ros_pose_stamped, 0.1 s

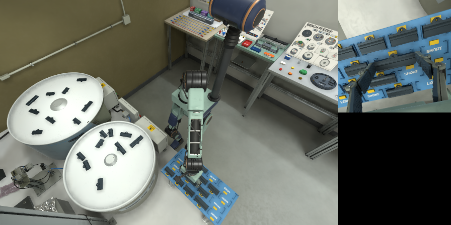R 426 348 9, -1 -1 -100, 1 -100 1, 99. Base. Camera 657 446 1011, -40 -41 -82, -70 72 -3
pose: {position: {x: 0.4259, y: 0.3478, z: 0.0088}, orientation: {x: 1.000, y: 0.003, z: -0.004, w: 0.003}}
gripper: {position: 0.0995}
base: {forward: 0.0000, left: 0.0000, turn_left: 0.000}

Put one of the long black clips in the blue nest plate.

pose: {position: {x: 0.4258, y: 0.3477, z: 0.0014}, orientation: {x: 1.000, y: 0.003, z: -0.003, w: 0.003}}
gripper: {position: 0.0936}
